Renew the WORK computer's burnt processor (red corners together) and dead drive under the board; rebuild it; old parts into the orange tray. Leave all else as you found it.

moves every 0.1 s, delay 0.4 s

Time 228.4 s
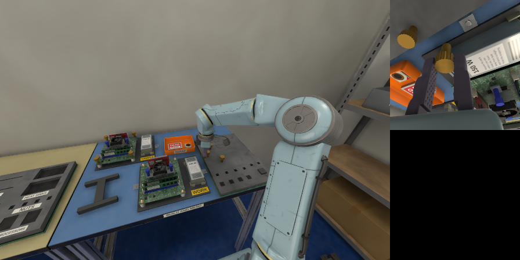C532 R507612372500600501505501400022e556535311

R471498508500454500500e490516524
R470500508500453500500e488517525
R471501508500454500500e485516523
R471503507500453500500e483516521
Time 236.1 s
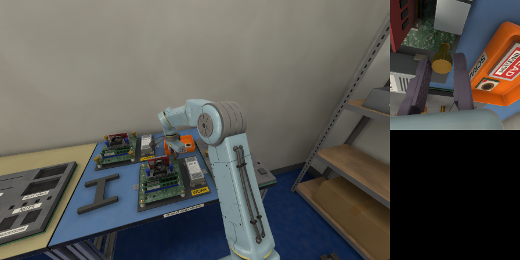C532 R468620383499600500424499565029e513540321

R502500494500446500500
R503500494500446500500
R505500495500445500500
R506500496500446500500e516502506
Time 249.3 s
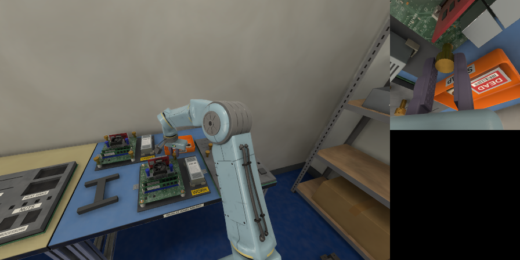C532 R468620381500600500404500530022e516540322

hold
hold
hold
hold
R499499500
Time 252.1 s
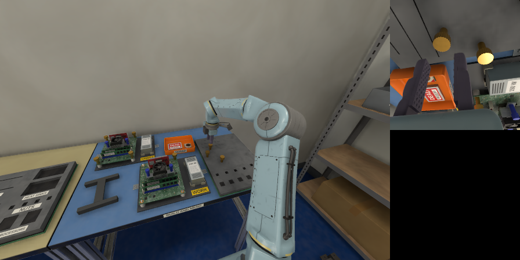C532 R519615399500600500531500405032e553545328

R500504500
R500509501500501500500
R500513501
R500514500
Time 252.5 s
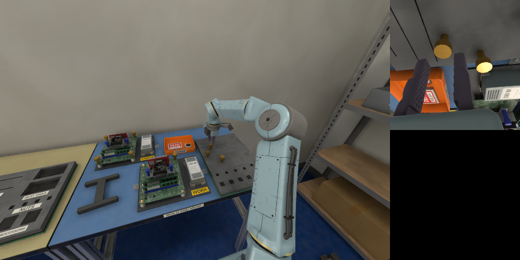C532 R520616399500600500535500406032e554545328

R499511501
R499507503
R499503504
hold
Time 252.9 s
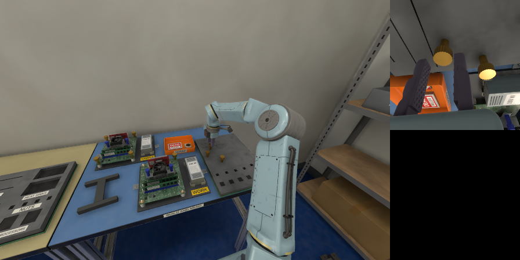C532 R520620400500600500534500406032e555547329

hold
R500500499501500500487
hold
hold
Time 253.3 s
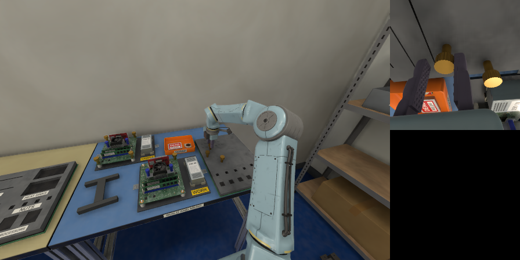C532 R519622401500600500534500406032e555548331

hold
hold
R500500500500500500495
hold
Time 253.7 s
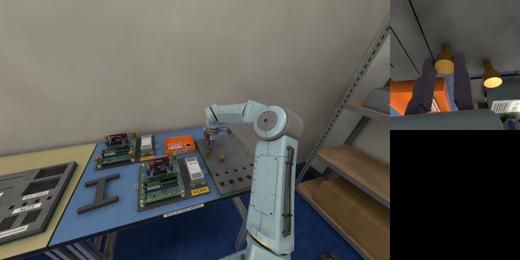C532 R519622401500600501534501406022e555548331

hold
R500492500
R499484499500499500500
R492473492500494500500
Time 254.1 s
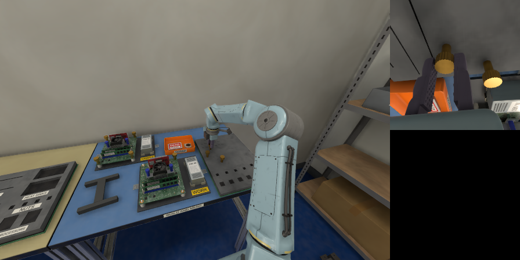C532 R519622401500600501534501406022e555548331

R484465484499486500500
R474465473500477500500
R467472465500471500500
R463479460499467500500e493484479
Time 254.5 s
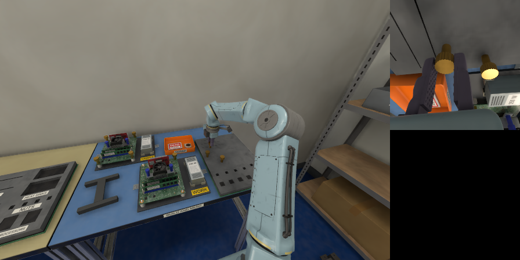C532 R519618400500600501536501407022e554547329

R460483459499465500500e494487481
R460487458500464500500
R459490457500464500500
R459493457499464500500
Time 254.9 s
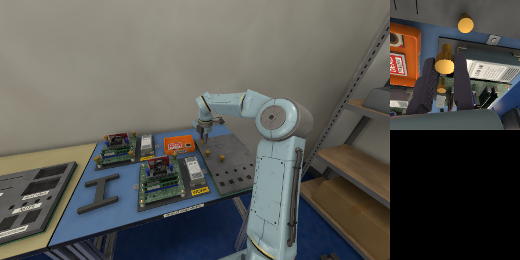C532 R507604387500600501567501426022e550539321

R460496458499464500500
R460498458500464501500
R459500457500464501500e491500502
R459503458499464500500
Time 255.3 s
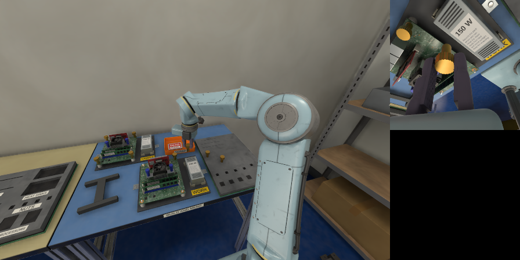C532 R489599368500600501596500473022e546533312

R460506459499464500500
R459510458500464500500
R462515460500466500500
R466522464499470501500
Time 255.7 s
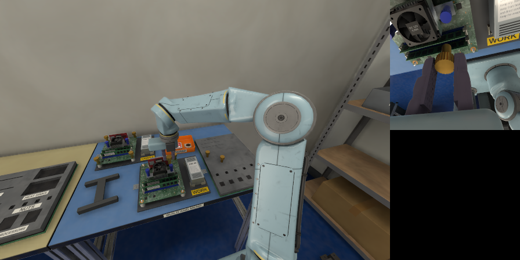C532 R471598349500600500596500528022e542532310

R472528471499476501500
R483527483500486500500
R493521493500494500500
R499511498
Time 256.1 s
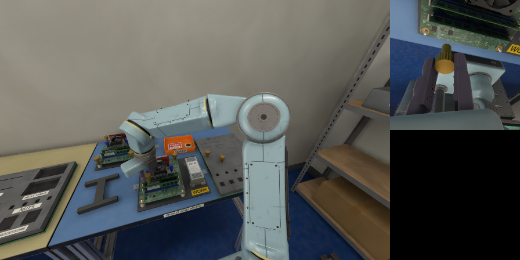C532 R454604331500600500568499573022e533534316

hold
hold
hold
hold
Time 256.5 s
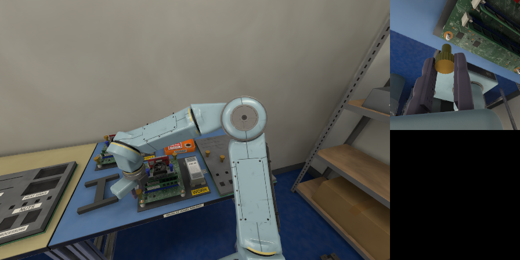C532 R448614325500600500553500585022e526538322

R500505501
R500509501
R501511501
R501509500
R500508500
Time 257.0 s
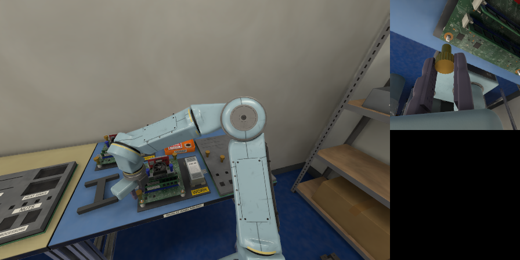C532 R448615325500600500553500585022e526539323

R499506500
R500504500
hold
hold
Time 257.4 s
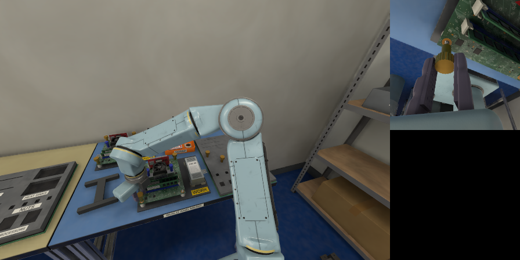C532 R448619325500600500553500585022e525540324

R501501499500512500500
R502500498500525500500
R502500497500538500500e499492487
R502500496500548500500
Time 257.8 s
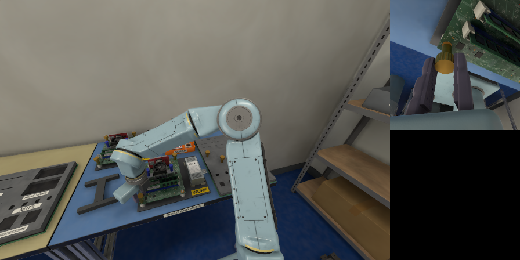C532 R448620325500600500553500585022e524541325

R501500496500551500500
R501500495500552500500
R499500495501554500500
R498500495501554500500
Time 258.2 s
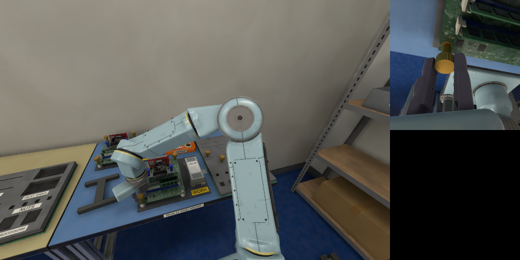C532 R448620324500600500579500561022e524538321

R497500496500554500500
R496500496500553500500
R496500497500553500500e491495488
R495500498500552500500
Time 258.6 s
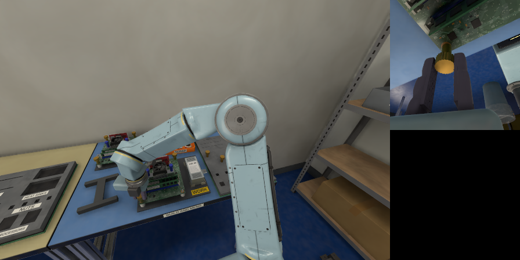C532 R449620322500600500599500485022e521533312

R495500499500552499500
R494500500500552499500
R494500501500552500500
R495500502500552500500
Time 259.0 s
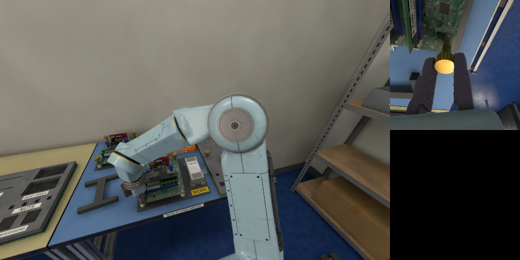C532 R448620320499600500557500418022e517530304

R495500503500552500500
R496500504500553500500
R496500505500553500500
R497500505500553500500
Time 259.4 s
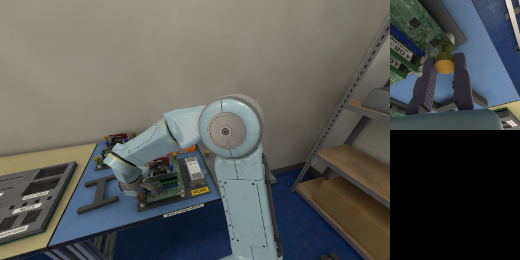C532 R446620320500600500480500402022e513529299

R498500506500552500500
R500500506500553500500e497501498
R501500506500553500500
R502499506500553500500
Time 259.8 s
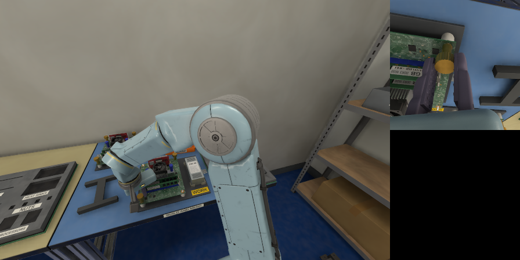C532 R444620321500600500416500446022e509528296

R502499505500552500500
R503499504500553500500
R504499504500553500500
R505499503500552500500
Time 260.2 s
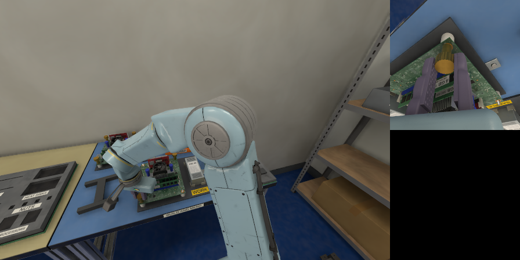C532 R444620323500600500403500523022e508528294

R505499502500552500500
R505499501500552500500
R505499500500553500500
R504499499500545500500
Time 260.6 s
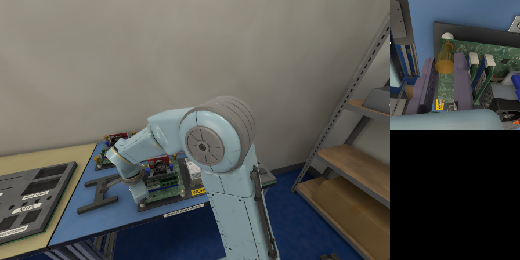C532 R445620325500600500449500586022e506528291

R503499499500534500500
R502499499500521500500
R501499500500508500500
R500499500
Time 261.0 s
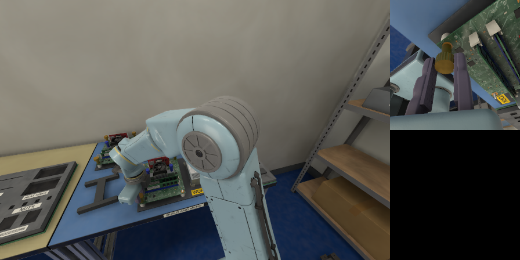C532 R447620325499600500526500597022e505527288

hold
R500499500500500500510
R500499500500500500507
hold
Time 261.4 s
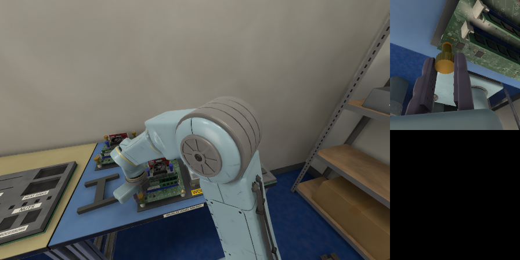C532 R448620325499600500557500582022e505527286

hold
R500500500500499500500
R499500501500491500500
R499500504500480500500
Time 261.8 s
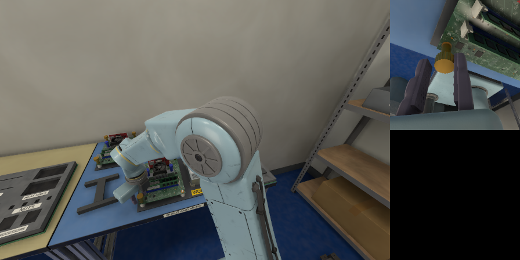C532 R448620325499600500557500582029e505527286

R497500504500467500500
R495500502500455500500
R494500501500450500500
R494500500500449500500e502502511
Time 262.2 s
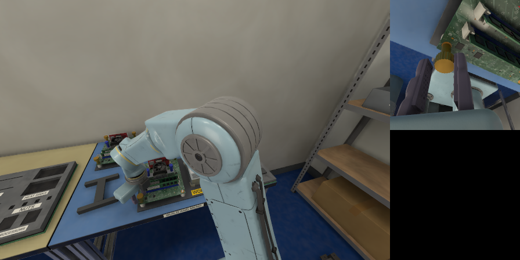C532 R448620325499600500549500587029e505527287

R494500498500447500500
R495500497500446500500
R495501495500446500500
R496501495500445500500
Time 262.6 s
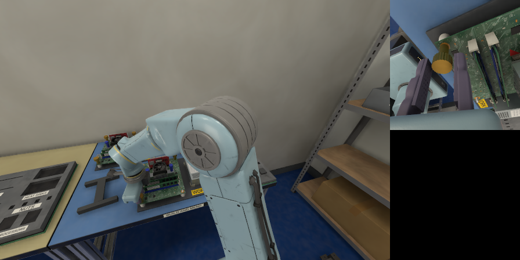C532 R445620326499600500483500599029e505527289

R497500494500445500500
R498499493500444500500
R500500493500444500500
R501500494500445500500
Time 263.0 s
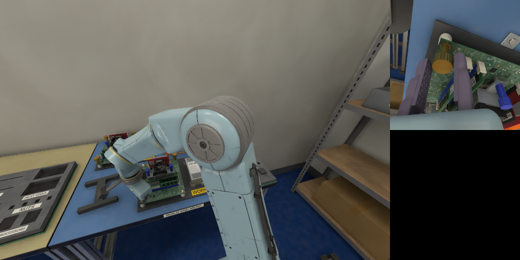C532 R443620325499600500416499555029e506528293

R503500494501446500500
R504500494501447500500e509500507
R504500496500448500500e509501508
R505500498500448500500e508501507
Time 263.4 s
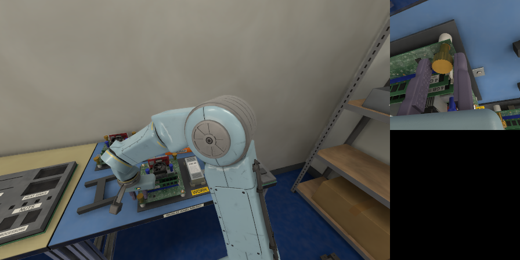C532 R443620322499600500403499474029e508528295

R506500497500448500500
R507500499500448500500
R506500500500448500500
R506500501500448500500
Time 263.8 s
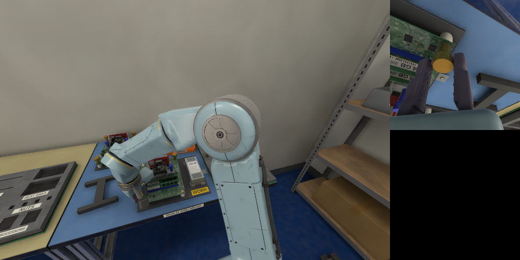C532 R444620320500600500452500412029e511528298

R506500503500448500500
R505500504500448500500
R504500504500448500500e510506518
R503500506500447500500
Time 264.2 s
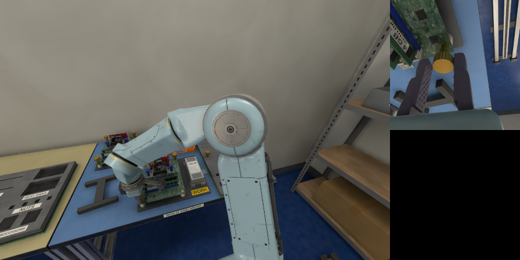C532 R447620319500600500530500405029e515529301

R503501507500446500500
R501500507500445500500
R500500507500445500500
R498500506500446500500
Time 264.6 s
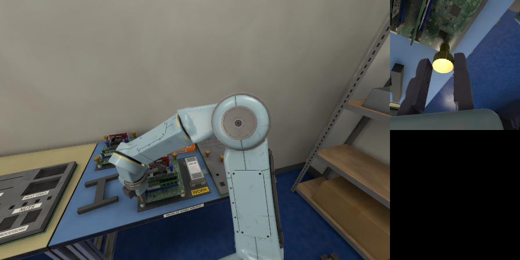C532 R449620321500600500589500455029e520531307

R497500505500449500500
R496500503500458500500e502514520
R495500500500469500489
R497500499500483500500
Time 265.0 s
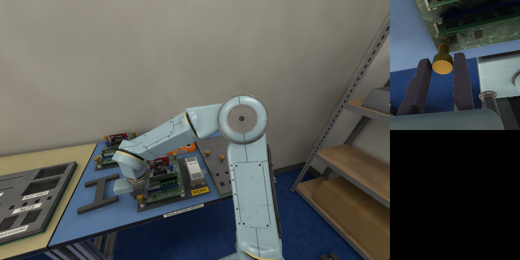C532 R450620324500600500593500536029e523535316

hold
R500501500499499500500
hold
R500501500500500500494
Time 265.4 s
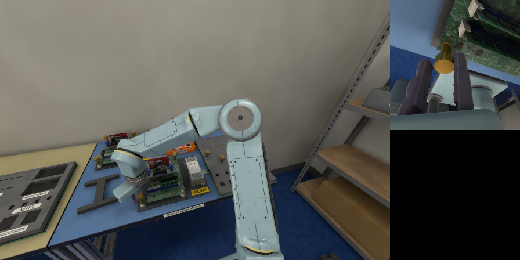C532 R448620325500600501559500581026e525540324

hold
hold
R501501499500512500500
R502501499500525500500
